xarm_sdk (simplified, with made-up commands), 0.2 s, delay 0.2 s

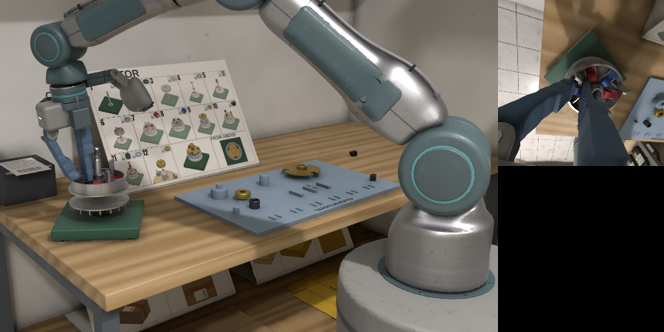R 630 270 113, -1 -11 -99, -9 -99 11, 12. Base. Camera -404 795 460, 71 -65 -28, -68 -74 1
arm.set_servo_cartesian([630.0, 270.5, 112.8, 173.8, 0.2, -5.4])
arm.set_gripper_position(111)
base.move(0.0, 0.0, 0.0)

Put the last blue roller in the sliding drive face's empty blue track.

arm.set_servo_cartesian([630.2, 270.1, 111.6, 173.7, 0.2, -5.4])
arm.set_gripper_position(177)
